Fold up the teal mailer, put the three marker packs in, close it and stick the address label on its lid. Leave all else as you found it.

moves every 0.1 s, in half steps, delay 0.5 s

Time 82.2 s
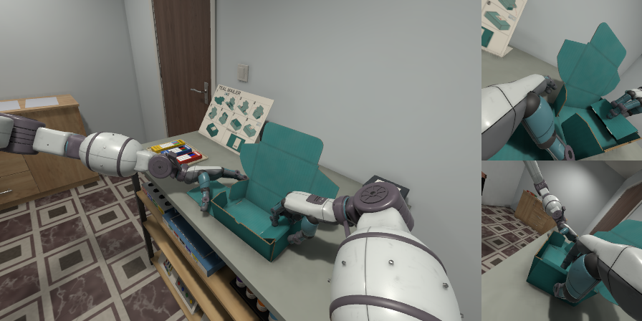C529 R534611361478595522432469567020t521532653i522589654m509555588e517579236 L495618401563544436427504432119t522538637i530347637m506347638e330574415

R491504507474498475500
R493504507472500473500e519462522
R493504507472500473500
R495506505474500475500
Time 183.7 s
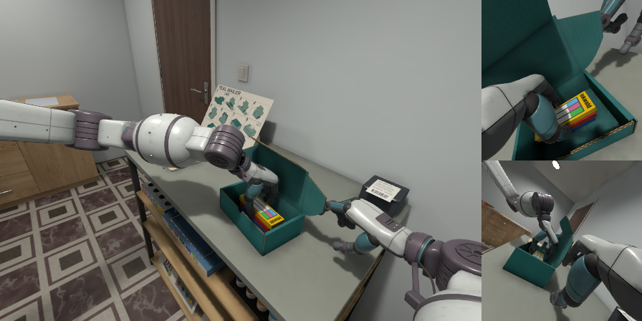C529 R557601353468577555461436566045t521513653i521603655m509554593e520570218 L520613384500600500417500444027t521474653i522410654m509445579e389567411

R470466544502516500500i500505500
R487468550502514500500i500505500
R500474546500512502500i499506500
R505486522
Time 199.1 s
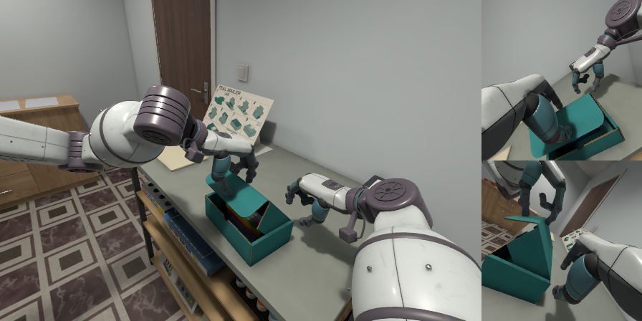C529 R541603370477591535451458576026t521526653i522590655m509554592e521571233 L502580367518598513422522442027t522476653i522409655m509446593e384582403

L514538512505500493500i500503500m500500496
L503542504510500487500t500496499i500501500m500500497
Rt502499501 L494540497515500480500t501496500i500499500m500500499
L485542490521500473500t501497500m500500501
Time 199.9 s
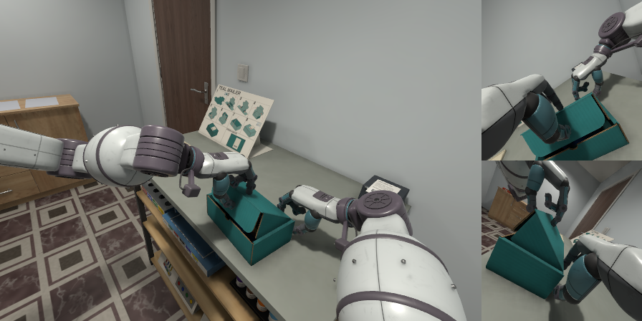C529 R538611372475591534446458573026t520526653i522590655m509554592e519574237 L503592368531592523426539445024t521474653i522414654m509446584e374589402

L497510496466500547500t500502500i500498500m500500505
L497516496471502538500m500500503
Rt499500500i500500501 L498518498480502529500m500500503
L498524498487500520500i500501500
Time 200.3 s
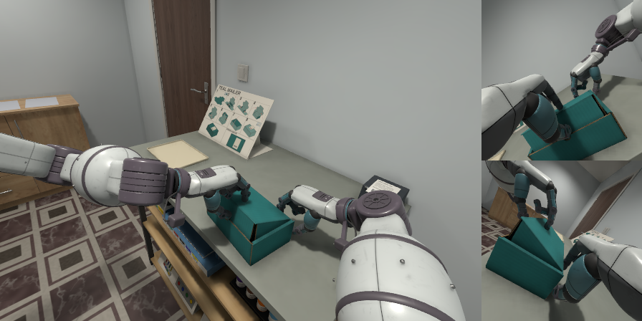C529 R538611371475591534446458573027t521525654i522590655m509554592e519575237 L500597366532592523426539445023t522472653i522412654m509446588e371591401

L498526498491500511500i500502500
L498520498
L498510500498500502500i500503500
hold
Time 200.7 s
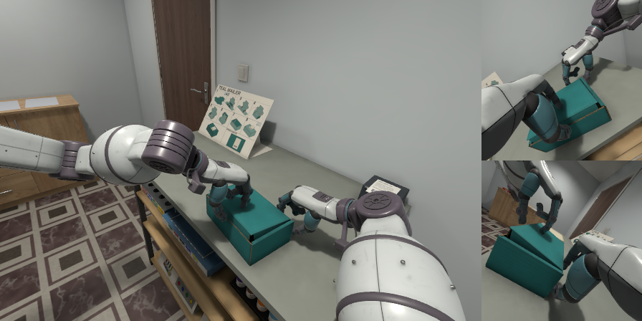C529 R538611372475591534446458573026t522526654i522590654m509554592e519575237 L498600365505600504420507441027t521474653i522408655m509446592e379588401

Li500504500
L502502500500500500500i500504500
R500500500 Li500504500
L500502500i500504500
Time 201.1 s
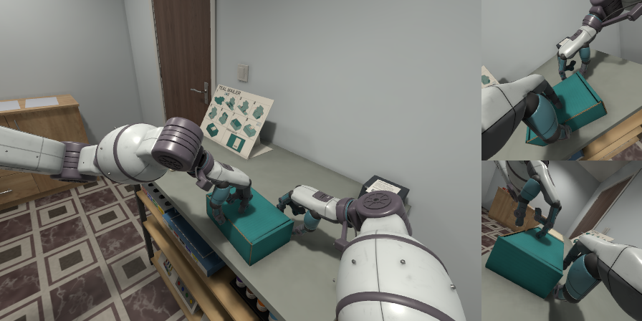C529 R538611371475591534446458573026t521526654i522590655m509554592e519575237 L498602364501600500419501441027t521474653i522408655m509446593e380589400

hold
L500500500500500500500
hold
hold
Li500500499
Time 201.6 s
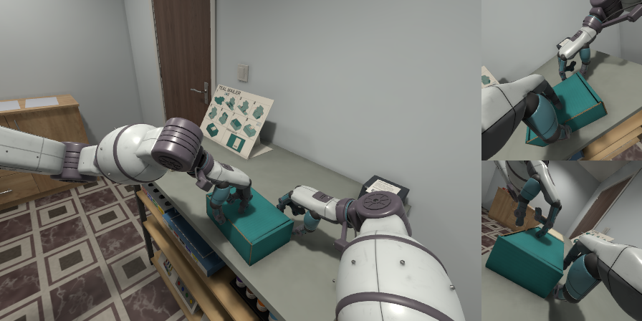C529 R538611371475591534446458573026t521526654i522590655m509554592e519575237 L498602364502600500420502441026t521474653i522410655m509446593e380589400

Rt500501500i500499500 Lt500499500i500501499
R516488500t500498500i499502500 Lt500502500i499496500
R542472500 Lt500503500i499495500
R567442503
R581418503 Li500498500
R577404504e528438541 L511504509498500502500
R561404504e525438535 L527508521499500504500
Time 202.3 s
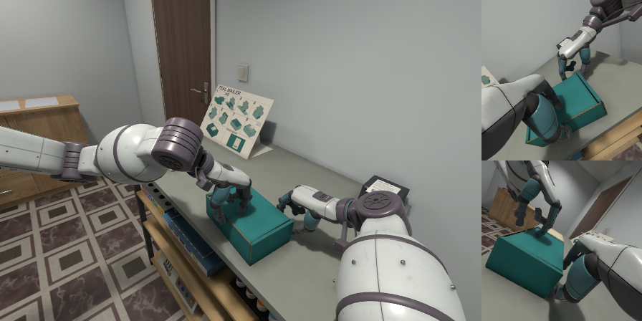C529 R538611371475591534446458573026t521526654i522590655m509554592e519574237 L498602364502600500419502441024t521474653i522412654m509446593e380589400

R537430503e517456522 L540510531
R517466504 L547508534i499495501
L538496527i499493501
L520474517i498491501
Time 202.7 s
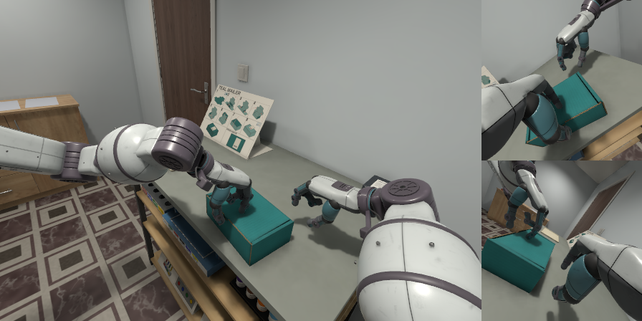C529 R552598372474590534446457573029t521524654i522592655m509554592e524565245 L498602365502600500419502441030t521477653i522407654m509446593e381589400

L507458509500514498500i499493501
R500498498 L499454508501536496500i500499500
L492464517501554496500i500502500
L490470532499562494500
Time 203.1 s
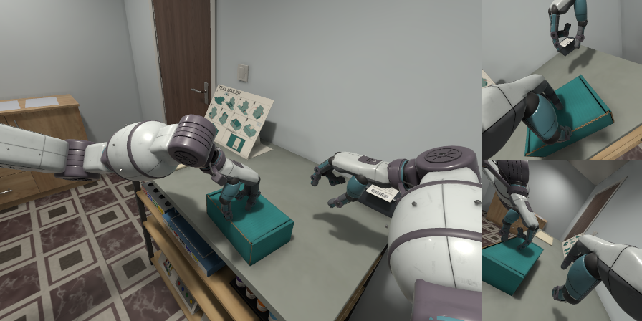C529 R559586372475591534446458573029t521524654i522592655m509554592e526559248 L506602370500600500419500441028t521478653i522413654m509446593e386586400

L490474548497564494500e440462548
L490480560497564494500e442458546
L489482572499564494500
R500500500 L487484582499564492500
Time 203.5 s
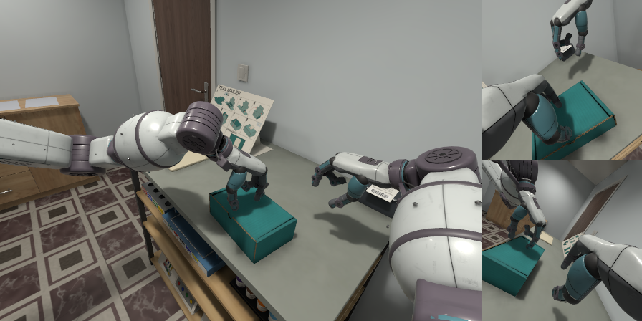C529 R559586372475591534446458573029t521524654i522592655m509554592e526559248 L508595372501600501411501455032t521477653i521404655m509446593e383582405

L483488597497564494500
L480492610497564494500
L481494617499562494500
L481498617499558494500
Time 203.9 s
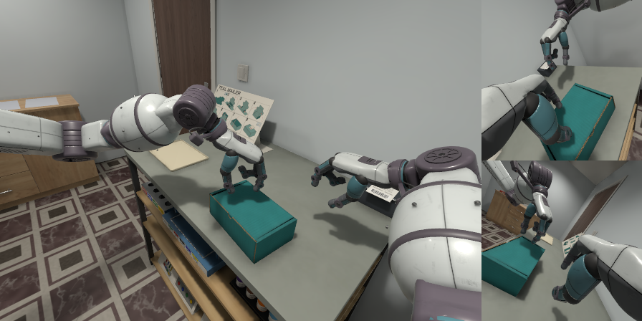C529 R559586372475591534446458573029t521524654i522592655m509554592e526559248 L506590382504600499400504498031t521477653i521406655m509446593e372573414

L485500587499542496500
L493498541500520500500
L499500508500506502500
hold
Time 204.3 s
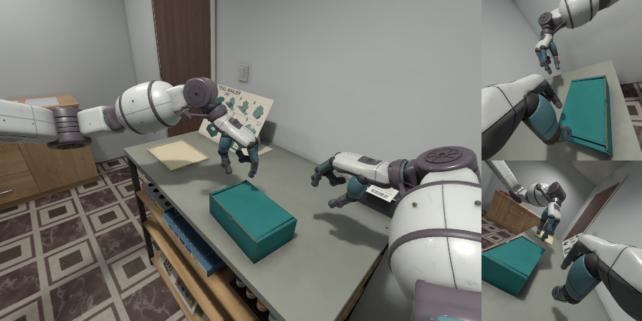C529 R559586372475591534446458573029t521524654i522592655m509554592e526559248 L502588401507600496410508542031t521477653i521406655m509446593e369567418

hold
L500502500
hold
hold
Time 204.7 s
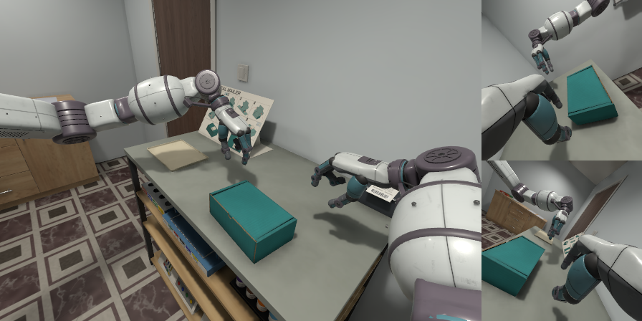C529 R559586373475591534446458573029t521524654i522592655m509554592e526559248 L500587416509599493423511563031t521477653i521406655m509446593e372564419

L498500502
hold
hold
hold
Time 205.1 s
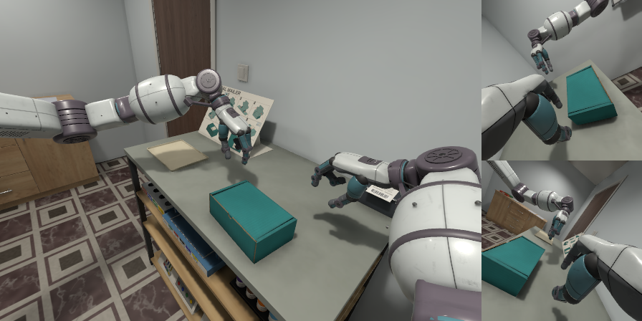C529 R559586372475591534446458573029t521524654i522592655m509554592e526559248 L500587416508599493423511563031t521477653i521406655m509446593e372564418

hold
R500500502
R501502508502504500500
R504504514504508499500
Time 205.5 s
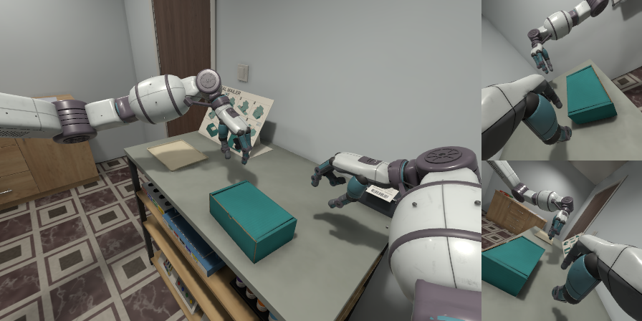C529 R559586372475591534446458573029t521524654i522592655m509554592e526559248 L500587416508599493423511563031t521477653i521406655m509446593e372564419

R507506521504510499500e500500498
R510506527506514499500e502496498
R513508535508518499500e499500496
R515512538508520499500e498506498 L500502500
R518514542510524501500e499506496
R524512545512528500500e499504494
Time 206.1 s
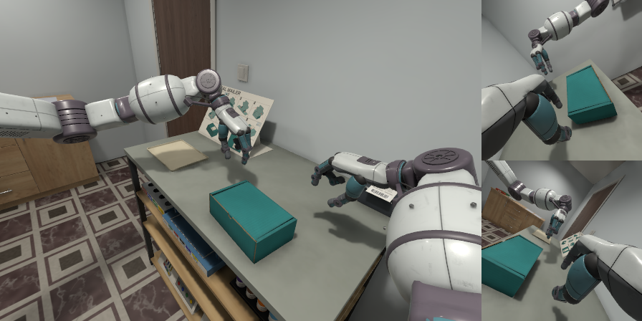C529 R560587375476590536449457575029t521524654i522592655m509554592e526560248 L500587416508599493423511563031t521477653i521406655m509446593e372564419

R528512545514530498500e499506492
R530514544514532498500e497508492
R532516542514534500500e499508492
R538514541516536500500e499506492
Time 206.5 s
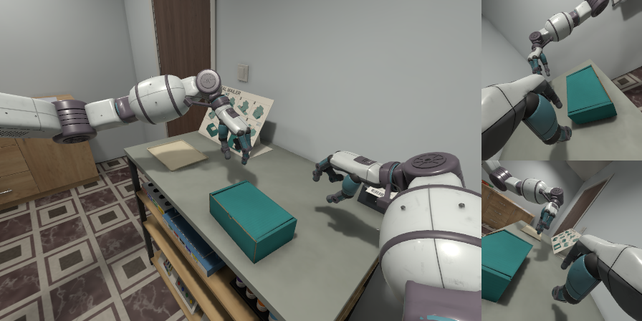C529 R563589383482588544460452578029t521524654i522592655m509554592e526560248 L500588416508599493423511563031t521477653i521406655m509446593e372564418

R541516537516538498500e497508492
R544518530516540498500e497510490
R546516524516542498500e497508490
R547520516516542498500e497510490
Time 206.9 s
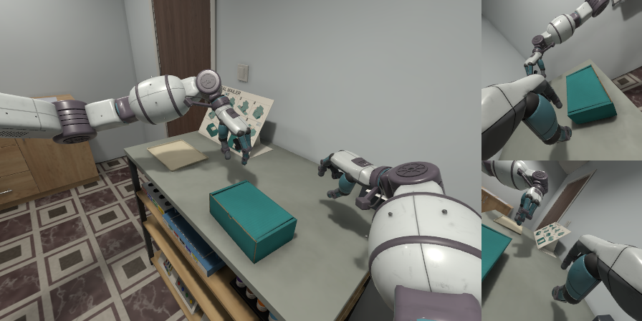C529 R569591393492584554478445581029t521524654i522592655m509554592e525561247 L500587416508599493423511563031t521477653i521406655m509446593e372564418

R548516510516540498500e497508492
R549518502516540498500e497508492
R546518496516540498500
R543516490516538496500
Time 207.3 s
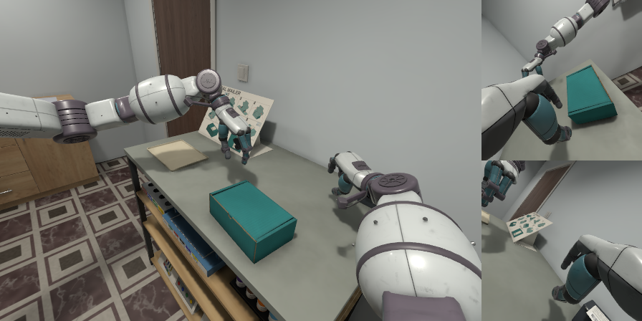C529 R579595400508578563499437578029t521524654i522592655m509554592e525562246 L500588416508599493423511563031t521477653i521406655m509446593e372564419

R540516483514538496500
R538518479512536496500
R535516475512534496500
R531518472510530497500e496510497
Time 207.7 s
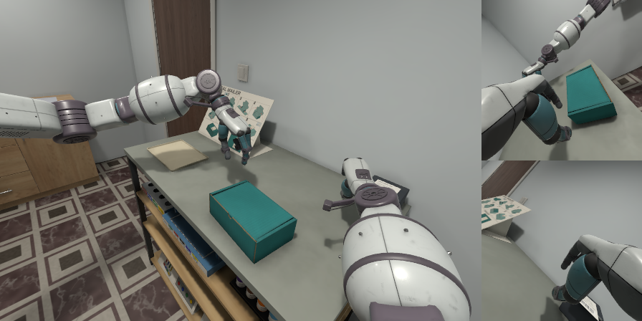C529 R590598401527571566520429568029t521524654i522592655m509554592e524563245 L500587416508599493423511563031t521477653i521406655m509446593e372564418

R526514470509528495500e497506496
R523510473507524495500e499502496
R517514476506520497500e500504498 L500500500
R515510478506518497500e500502498
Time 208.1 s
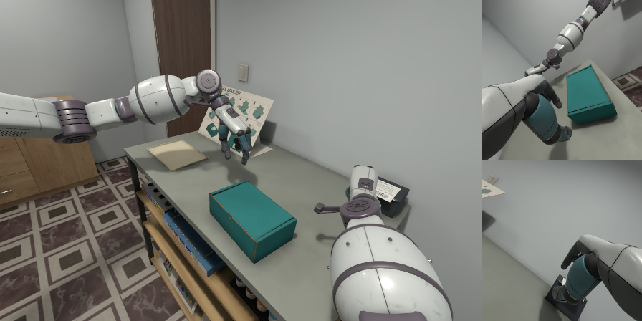C529 R598601397544564563534423555029t521524654i522592655m509554592e524564244 L500587416508599493423511563031t521477653i521406655m509446593e372564418

R512506482504514497500e498502500
R506504487502510498500e498502500
R503504492502506500500
hold
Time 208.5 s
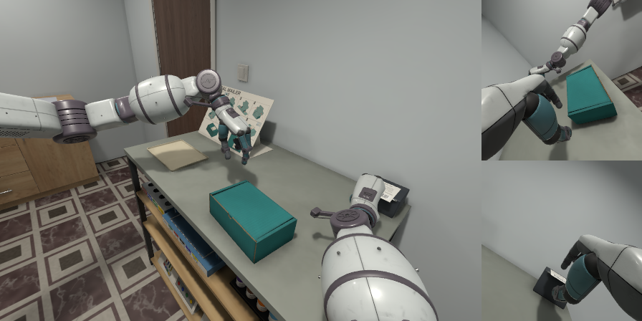C529 R604603391556559558540420544029t521524654i522592655m509554592e524565243 L500588416508599493423511563031t521477653i521406655m509446593e372564418

hold
hold
R514506514t500504500i501495500
R530510530t500507500i501493500
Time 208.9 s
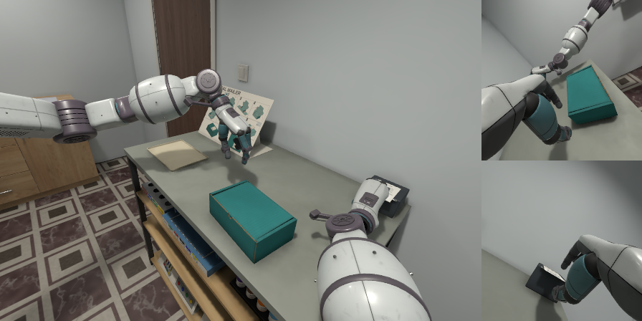C529 R605604388560557555543418539029t521524654i522592655m509554592e524566243 L500587416508599493423511563031t521477653i521406655m509446593e372564418

R536510540i501493500
R533508536t500506500i500494500
R528506529t500502499i500496499
R525502521t500507498i501492498m500500498
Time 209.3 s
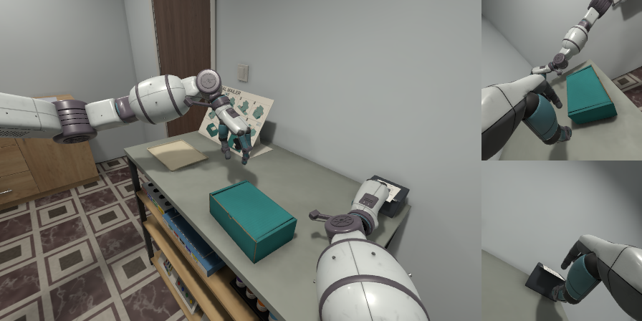C529 R607605389561557555543418538028t521525654i522591655m509554592e523566244 L500587416508599493423511563031t521477653i521406655m509446593e372564418

R523500519t500502500i500499500m500500501
R520502517i500502501e495490537
R512502513
Rt500499500i500501500
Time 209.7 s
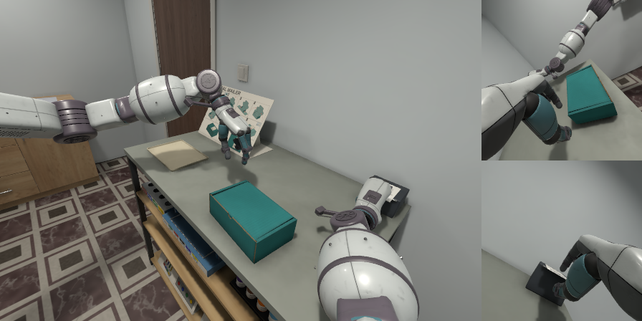C529 R613607396560558555543418538016t521532653i523583655m509554592e521567256 L500588416508599493423511563031t521477653i521406655m509446593e372564419

hold
hold
hold
hold
